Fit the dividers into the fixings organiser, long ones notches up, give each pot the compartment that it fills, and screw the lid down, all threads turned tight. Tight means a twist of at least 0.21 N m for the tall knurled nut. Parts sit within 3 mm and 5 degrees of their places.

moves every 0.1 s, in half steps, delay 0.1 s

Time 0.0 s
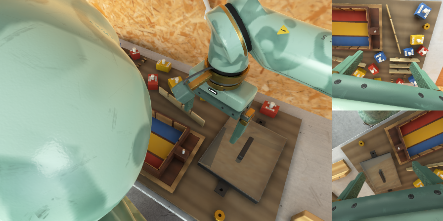C551 R528595313500600501427499569110e576541259 L446600382500600499428500569110e383573357

hold
L500498498 B500504503
B501513510
B501525520
R495498503 B501536529
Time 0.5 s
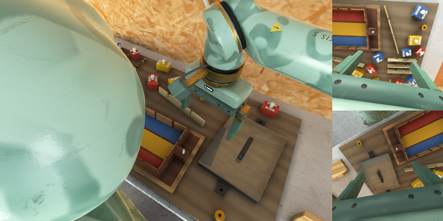C551 R525595317499600501426499568110e574541262 L441599383499600500427500568110e381573358

B501544535
B501548538
B501548539
B501544536
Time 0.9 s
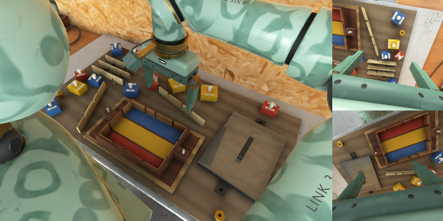C551 R503595336500600501420499560110e559541284 L413600394500600499420500560110e357573361

B501537530
L502498498 B500527522
B500515512
hold
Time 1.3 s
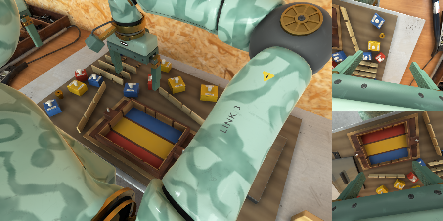C551 R484595349500600500415500553110e543541304 L390600400500600499416501553110e335572363

hold
hold
hold
hold
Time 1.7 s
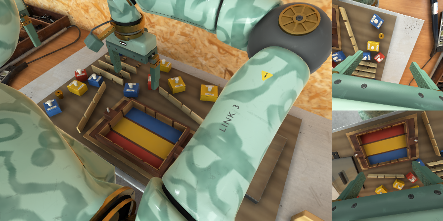C551 R484595349500600501415499553110e542541305 L390600399500600499415500553110e334573363

E490496
E465487
E432474
E405464
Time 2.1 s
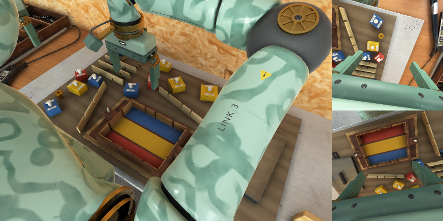C551 R484595349500600501415499553110e542541305 L390600399500600499415500553110e334573363

E395461
E407465
E437476
hold
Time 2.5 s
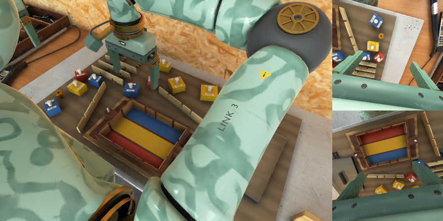C551 R484595349500600501415499553110e542541305 L390600399500600499415500553110e334573363

hold
hold
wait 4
L502500499500502500500
L505504497499508498500
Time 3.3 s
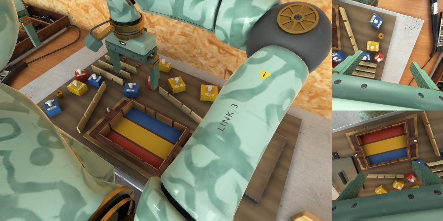C551 R484595349500600501415499553110e542541305 L390600399500600499415500553110e334573363

L513510494499518498500
L521514492499528498500
L530518491496538498500e511510517
L536522489495548496500e512508516
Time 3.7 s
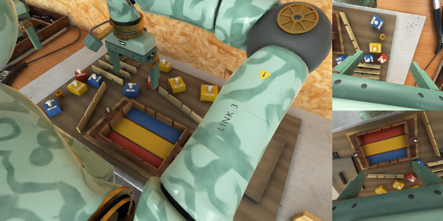C551 R484595349500600501415499553110e542541305 L392602399501600499422502563110e335574364

L541526486497558495500e515510516
L548530482498566494500e516512518
L555530479497572492500e522510524
L559530477499580491500e525508525
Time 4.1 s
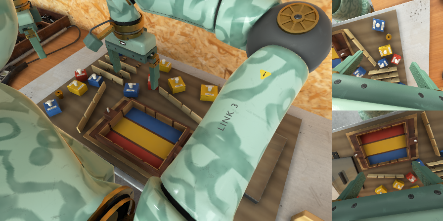C551 R484595349500600501415499553110e542540305 L401607396503600495453505588110e338576368

L561530473500586493500e526504526
L562528471502590492500e529500527
L561528469505594492500e531496527
L556526469505596492500e533492526
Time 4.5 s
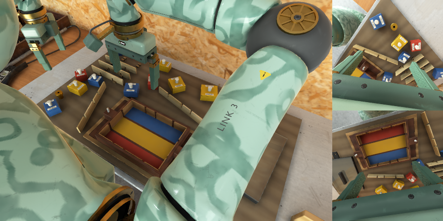C551 R484595349500600501415499553110e542541305 L413614391504600493512506599110e344577373

L551524468506596494500e532486525
L546524469507594496500e534484524
L542522469507590496500e533482522
L534520472507586496500e530480517
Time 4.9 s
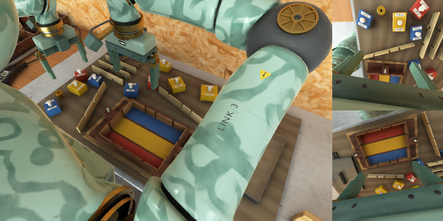C551 R484595349500600501415499553110e542540305 L425619384503600494573502569110e351575379

L527518476506578498500e524480516
L522516479507572500500e523478514
L516514480506564501500e524476511
L512510485504554500500e513476506
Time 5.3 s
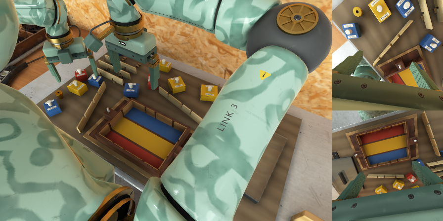C551 R484595349500600501415499553110e542541305 L431624379501600497598499518110e357571382

L507508489503544501500e515482505
L505508492503532501500e509488504
L503504493503522501500e504492502
hold
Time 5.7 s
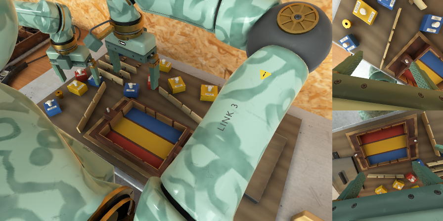C551 R484595349500600501415499553110e542540305 L433626377500600500599500485110e360566384

hold
L500498500500500500500
hold
hold
R510508508500504500460 L499516498500500500460
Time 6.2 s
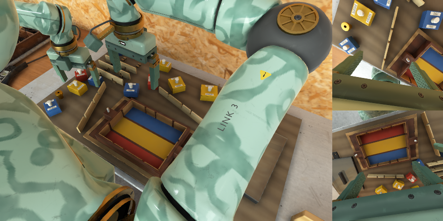C551 R484595349500600501415499553110e542541305 L433626376500600500598500480110e360566384

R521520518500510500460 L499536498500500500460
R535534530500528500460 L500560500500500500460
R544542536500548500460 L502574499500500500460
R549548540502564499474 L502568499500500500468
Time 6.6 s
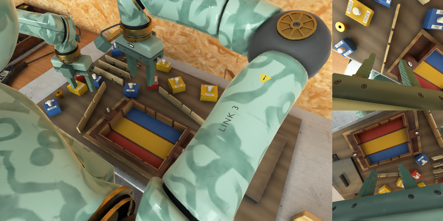C551 R489600354499600500423499564036e543543305 L433635376500600500598500480042e361570384

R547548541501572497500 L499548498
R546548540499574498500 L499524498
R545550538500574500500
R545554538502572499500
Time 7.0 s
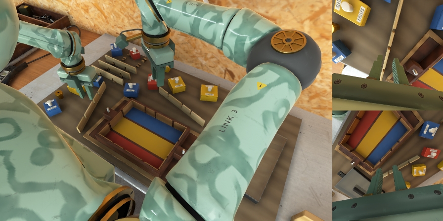C551 R499610362500600500465500594024e545550307 L433644376500600500598500480024e362575385

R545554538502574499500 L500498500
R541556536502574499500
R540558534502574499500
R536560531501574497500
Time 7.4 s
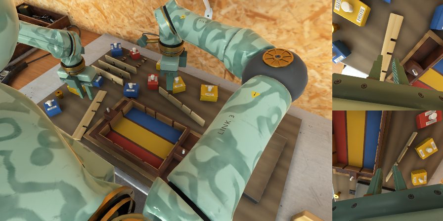C551 R508622370500600500518500598024e546559309 L433644376500600500598500480024e362575385

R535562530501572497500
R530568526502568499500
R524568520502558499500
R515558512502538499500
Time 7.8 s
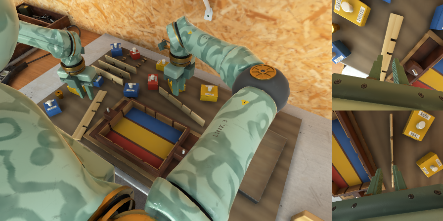C551 R516636376500600499563501577024e545569312 L433644376500600500598500480024e362575385

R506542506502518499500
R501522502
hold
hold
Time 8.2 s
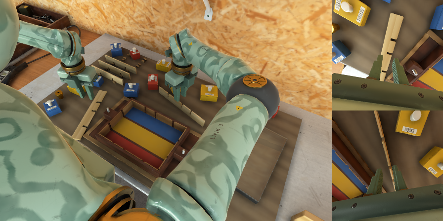C551 R517644378500600500573500569024e544575313 L433644376500600500598500480024e362575385

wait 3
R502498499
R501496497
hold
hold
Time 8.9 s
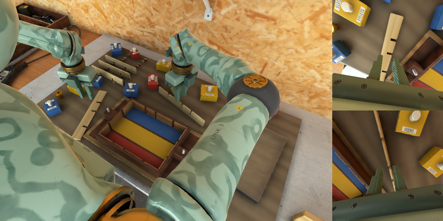C551 R517643378500600500573500569024e544575312 L433644376500600500598500480024e362575385

R500500500
R500502500 L501498502500500500527
R499510503501500502500 L503498512
R499522506 L506504525
R499536506 L507524526500502500500
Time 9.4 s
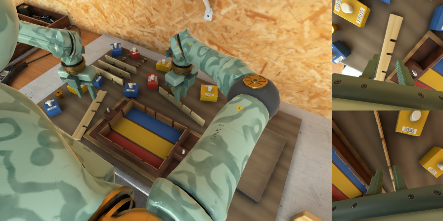C551 R517644378500600500573500569024e544576312 L433644377500600500598500480052e362575385

R499546503 L506542525
R500542500 L504546514
R499534498 L500536504
R500520500 L499518498
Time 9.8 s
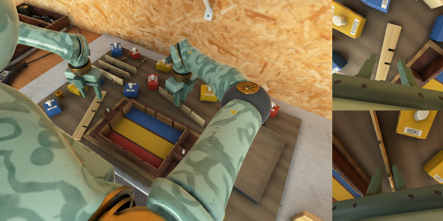C551 R517653379500600500573500569024e543581313 L434651382500600500598500479051e364579386

R500510500502500499476
hold
hold
hold
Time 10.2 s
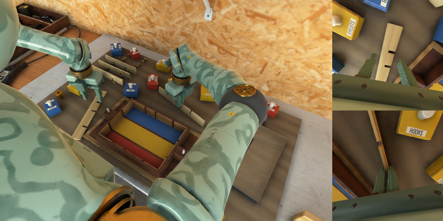C551 R517655379500600501573500569005e542583313 L434653382500600500598500479051e364580386

R499496498
R499480498
R499458498
R494430494e511466495
R484414486498504501500
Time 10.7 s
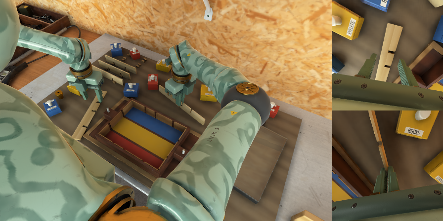C551 R517650379500600501573499569005e544578313 L434653382500600500598500479051e364580386

R472426475498524501500
R464452466500548500500
R467476466500568500500
R477488474498578501500
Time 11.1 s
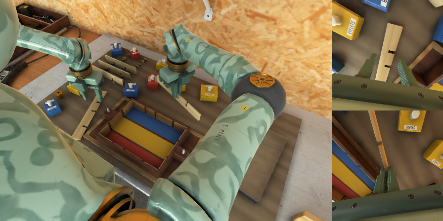C551 R511637373500600501586499550005e547573310 L434653382500600500598500479051e364580386

R480494479498582501500
R480496479500584500500 L500500500
R482496478500584500500
R483498477500582500500
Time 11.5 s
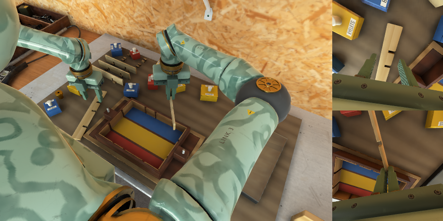C551 R508636370500600501600500501005e548575310 L434653382500600500598500479051e364580386

R482498478500582500500
R481498477500584500500
R479498478500584500500e502528496
R481500477500582500500
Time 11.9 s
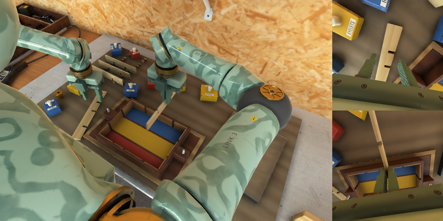C551 R504635365499600501583501445005e549578308 L434654382500600500598500479051e364580386

R481500477500582500500
R481500477500584500500
R480502475498584501500
R480502475498584501500
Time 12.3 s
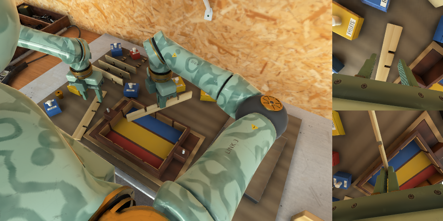C551 R500636361499600501538502407005e550584307 L434654382500600500598500479051e364580386

R478504476500584500500
R478504476499582498500
R473508472499580498500
R470514471500572500500e492524498
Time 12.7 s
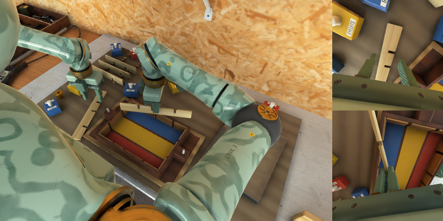C551 R496636356500600501479501402005e549590307 L434654382500600500598500479051e364580386

R473524472500544500500
R480528479500516500500
R490522488
hold
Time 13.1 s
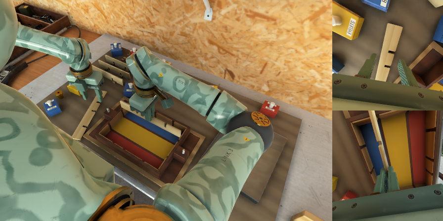C551 R490641350500600501447501415005e547595306 L434654382500600500598500479051e364580386

hold
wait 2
R498502501
R499504503501502502500
R498508501
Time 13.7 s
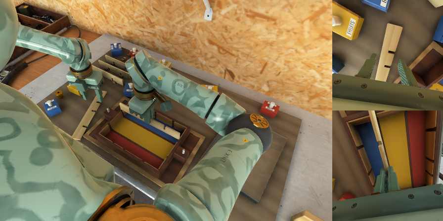C551 R490642350500600501447501415005e547596306 L434654382500600500598500479051e364580386

R498512501
R499520498
R499524498
R499526498
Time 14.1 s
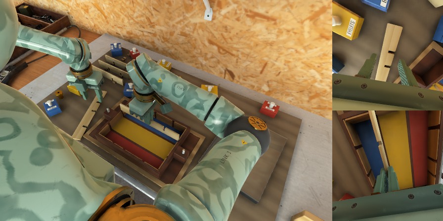C551 R490645351499600501447501415005e547598306 L434654382500600500598500479051e364580386

R500528500502500499500
R500526500
R501524497
R499516498
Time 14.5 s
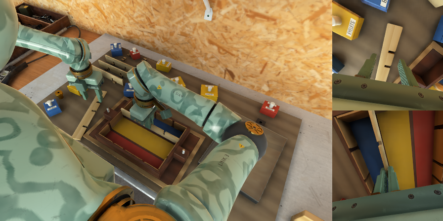C551 R490651351499600502447501415005e546601305 L434654382500600500598500479051e364580386

R500508500
R500502500
hold
hold
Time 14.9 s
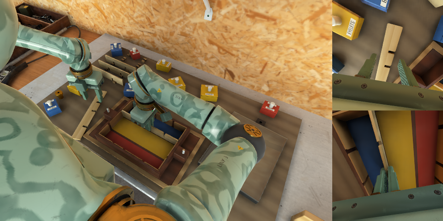C551 R490653351499600502447501415005e546603304 L434654382500600500598500479051e364580386

hold
R499500498500500500515 L499514498
R499496498500500500523 L499528498
R500482500 L499536498503502501500
R500460500502498499500 L500532500
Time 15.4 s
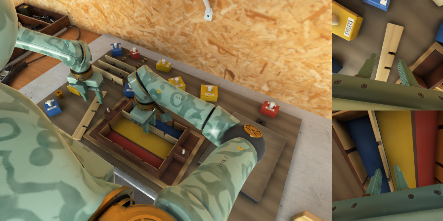C551 R490653350499600502447501415028e546603304 L434657382500600500598500479051e364581386

R500438500508480497500 L499522498500500500500
R501424502513460494500 L499510498500500500475
R502426503521442492500
R502434503524432492500
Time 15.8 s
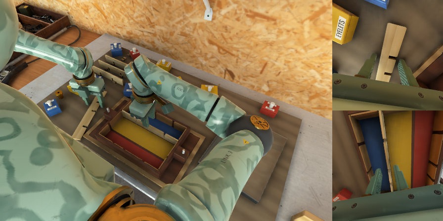C551 R490642351501600507459507409028e548595306 L434662382499600501598501478043e365584386

R500440504527426495500
R500440507528426499500
R500440507528424504500
R501442509526424507500 L500496500
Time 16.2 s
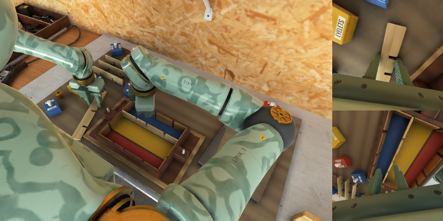C551 R490629352497597526509526404028e554586302 L434662382500600501597501478034e365584386

R499442510526424512500 L500482500
R500442514524426516500 L500462500e494476502
R502444518521426518500 L499434498e491462501
R503446524520424521500 L499412498
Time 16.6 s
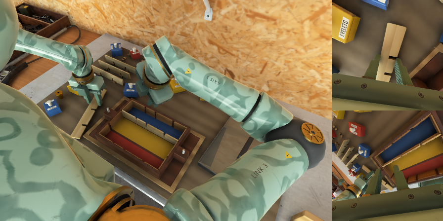C551 R490617354473589535553545428028e562585293 L434658382500600501598500478034e364582386

R505456535518424524500 L504398500499500498500
R508470542516426525500 L512394500497500495500
R508484550512428526500 L533396500494496480500
R510494553508434524500 L558406502491492463500
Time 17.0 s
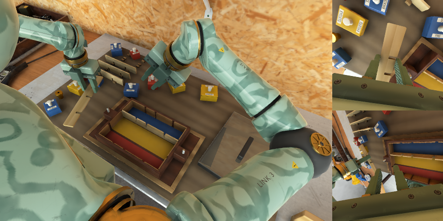C551 R491608361443579523573561470028e562586292 L435638382502600501598499478034e362572385

R509498549505454516500 L584428506490488450500
R508498540504476510500 L605450509491486444500
R505498523502490503500 L617474509492486442500
L620488510494488442500e520530509
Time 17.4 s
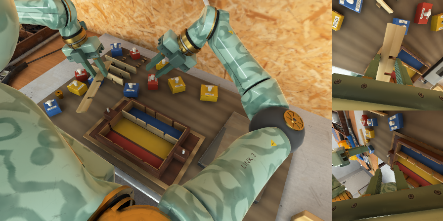C551 R493607371429570504570571497028e555584302 L451623383532595496594468487034e361571385

R500500500 L615494510496488446500
L608494510498490452500
L582498507499492465500
L555500505500496481500
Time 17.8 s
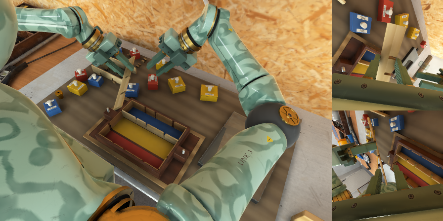C551 R494607372429570503570571499028e554584303 L475621385564577496576436495034e367578387

L527498502
hold
hold
L499500498
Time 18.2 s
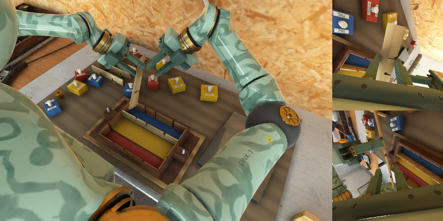C551 R494607372429570503570571499028e554584303 L482621386570571498571430496034e371580388

hold
hold
hold
L501498497
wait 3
R480516498
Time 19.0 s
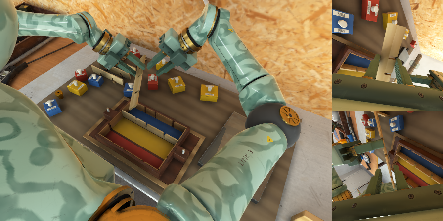C551 R494607372429570503570571498028e554584303 L483621386570571498571430496034e371580388

R461534498500502500500
R454542498
R460538499
R464534499
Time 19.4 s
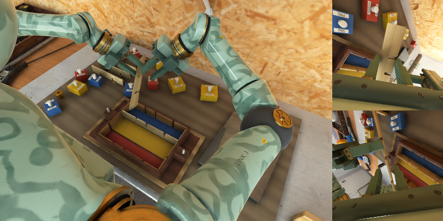C551 R488612372429570503570571498028e552588304 L483621386570571498571430496034e371580388

R471528499
R481518500
R487510499
R493504500
